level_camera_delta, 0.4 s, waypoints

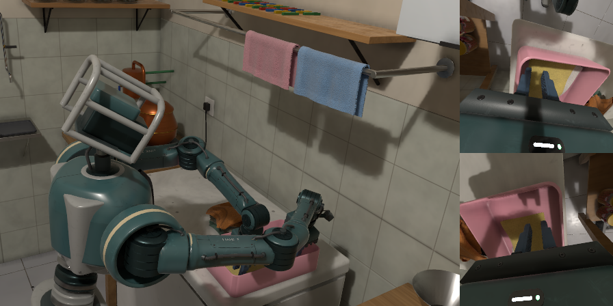R 274 853 1276, -4 97 25, 53 23 -82, 20. L 93 853 1150, -13 97 19, -51 -23 83, 21. Base. Camera 927, 3 39 92, 100 -8 0

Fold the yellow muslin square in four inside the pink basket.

R499469501500500500506 L499468500500500500504 B500500500
